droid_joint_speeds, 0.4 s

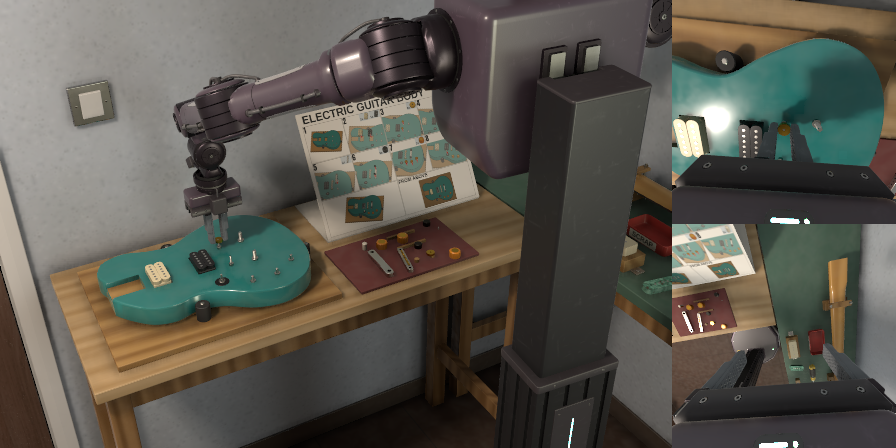R joints -12 120 15 124 -73 25 135, 378 -346 408, 0 0 -100, 0 -100 0, 110. L joints 57 50 -78 54 -67 -9 95, 513 435 97, 0 0 -100, 9 -100 0, 17. Torso joints 924. Base. Camera -990 733 1045, 80 -30 -52, -37 -93 -3

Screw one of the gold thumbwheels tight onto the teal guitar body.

[0.00, 0.00, 0.00, 0.00, 0.00, 0.00, 0.00, 0.00, -0.02, -0.03, -0.01, -0.06, 0.03, 0.01, -0.02, 1.00, 0.000, 0.000, 0.000, 0.000]
